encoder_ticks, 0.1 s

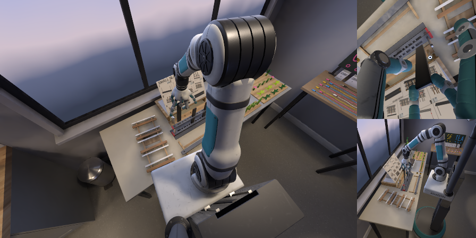R joints 10 12 123 0 45 -19, 482 -71 376, 0 0 -100, 99 16 0, 42, tips 0 -25 143, 89 -29 145, 22 23 145, -21 21 145, -90 -30 145. Torso joints 861. Base. Camera 6 158 1015, 50 -22 -83, -41 -91 0
2158,2185,3446,2048,2559,1833,42,0,-25,143,89,-29,145,22,23,145,-21,21,145,-90,-30,145,861,0,0,2048

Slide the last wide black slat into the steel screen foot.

2158,2185,3446,2048,2559,1834,27,0,-26,142,90,-29,145,15,21,143,-14,19,143,-90,-30,145,861,0,0,2048
